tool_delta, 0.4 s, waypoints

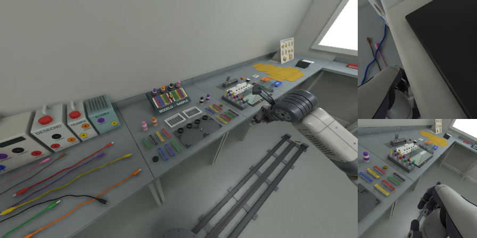R 340 385 397, -22 96 19, 67 0 74, 13, tips 18 27 107, 18 67 107, 6 44 74, -10 40 66, -22 39 60. L -848 546 193, 8 94 32, 79 -26 56, 0, tips 18 -37 105, 18 -60 107, 7 -45 63, -10 -43 56, -22 -42 51. Base. Head 0 43. Camera 581, 0 68 73, 100 0 0

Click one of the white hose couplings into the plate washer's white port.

R500500500t500500500i500500500m500500500r500501500l500500500 L504500501500501499500t504474481i507529475m500500500r500501500l500500500 B500500500
